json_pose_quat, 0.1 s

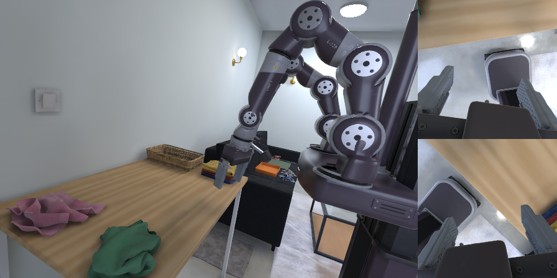R 399 -148 191, 13 19 -97, 82 -58 0, 94. L 350 154 210, 15 -5 -99, -33 -94 0, 94. Base. Camera 192 768 463, 37 -91 -19, -91 -40 14
{"right": {"position": [0.399, -0.148, 0.191], "rotation": [0.056, -0.882, -0.455, -0.105], "gripper": 0.094}, "left": {"position": [0.350, 0.154, 0.210], "rotation": [0.012, 0.983, -0.169, 0.076], "gripper": 0.094}, "base": [0.000, 0.000, 0.000]}

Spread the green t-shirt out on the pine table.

{"right": {"position": [0.406, -0.137, 0.191], "rotation": [0.053, -0.883, -0.455, -0.105]}, "left": {"position": [0.356, 0.166, 0.204], "rotation": [0.014, 0.982, -0.175, 0.071]}, "base": [0.015, 0.062, 0.002]}
